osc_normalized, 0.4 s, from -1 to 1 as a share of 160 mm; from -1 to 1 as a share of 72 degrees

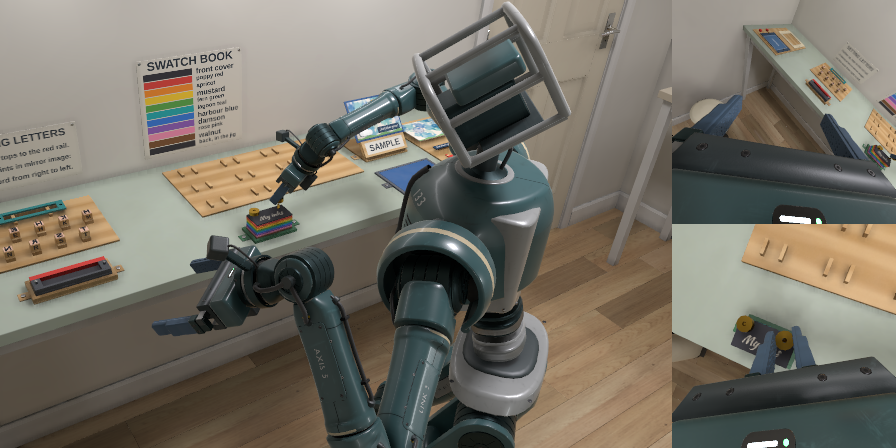R 524 -237 82, 52 -1 -85, -1 -100 1, 23. L 367 429 315, 88 0 -48, 9 -98 17, 110. Base. Camera -64 1063 934, 26 -80 -54, -93 -36 7

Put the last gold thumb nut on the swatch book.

[0.000, -0.001, -0.062, 0.000, 0.000, 0.000, 0.79, 0.000, 0.000, 0.000, 0.000, 0.000, 0.000, -1.00, 0.000, 0.000, 0.000]
